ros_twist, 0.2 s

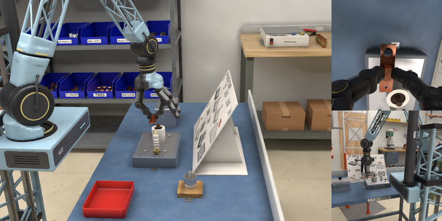R 394 365 929, 7 -1 -100, 100 3 7, 7, tips 0 -15 176, 30 101 174, 0 16 178, -30 101 174. Camera 684 -1120 1520, -15 92 -36, 99 14 -4

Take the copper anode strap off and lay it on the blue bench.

twist: {linear: {x: -0.046, y: 0.155, z: -0.138}, angular: {x: 0.00, y: 0.00, z: 0.00}}
gripper: {position: 0.000}
thumb: {thumb_x: 0.000, thumb_y: 0.000, thumb_z: 0.000}
index: {index_x: 0.000, index_y: -0.006, index_z: 0.008}
middle: {middle_x: 0.000, middle_y: 0.000, middle_z: 0.000}
ring: {ring_x: 0.000, ring_y: 0.000, ring_z: 0.000}
